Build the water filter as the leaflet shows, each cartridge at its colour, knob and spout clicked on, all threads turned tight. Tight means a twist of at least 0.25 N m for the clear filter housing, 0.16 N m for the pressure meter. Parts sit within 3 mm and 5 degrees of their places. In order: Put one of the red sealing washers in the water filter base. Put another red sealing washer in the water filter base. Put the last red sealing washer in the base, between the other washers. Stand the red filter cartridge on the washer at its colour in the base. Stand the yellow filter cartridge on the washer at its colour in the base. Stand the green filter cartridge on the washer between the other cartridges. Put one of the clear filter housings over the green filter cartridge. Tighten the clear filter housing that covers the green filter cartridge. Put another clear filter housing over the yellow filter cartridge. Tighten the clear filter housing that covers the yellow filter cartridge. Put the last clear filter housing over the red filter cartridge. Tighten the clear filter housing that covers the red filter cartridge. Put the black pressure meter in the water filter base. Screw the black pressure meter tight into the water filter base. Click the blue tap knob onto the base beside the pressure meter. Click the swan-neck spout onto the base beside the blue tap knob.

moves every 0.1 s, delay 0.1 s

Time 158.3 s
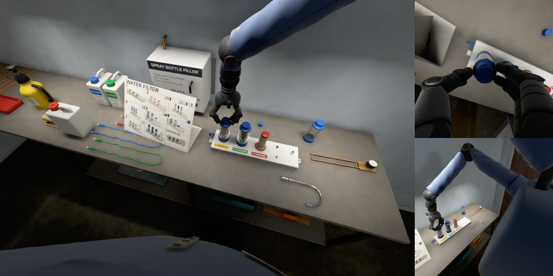C552 R525659397500600500599500517044t500466676i515532678m485533678e587497345

R499499498500449500500t500507500i500493500m500493500
R500499498500449500500t500511500i500489500m500489500
R500499498500457500500t500501500i500499500m500499500e477488497
R498499498500477500500t500506498i500494498m500494498
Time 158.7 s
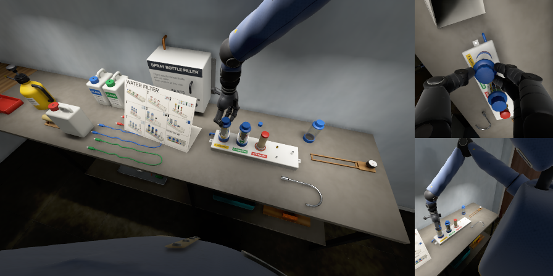C552 R526660397500600500559500581035t500471676i515529679m485529678e577489343

R498499499500493500500t500517493i500485495m500486495
Rt500524489i500478492m500479492
Rt500523490
R497499499499509500500t500525490i500476492m500476492
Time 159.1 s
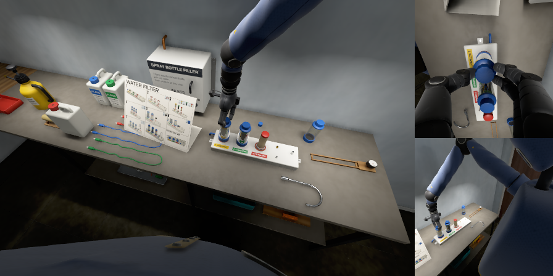C552 R526660397500600501540500592033t500473675i515529678m485529678e573486342

R497499499499530500500
R497499500499547501500
R497499500499552501500e544535509
R498499500499552501500e555549510
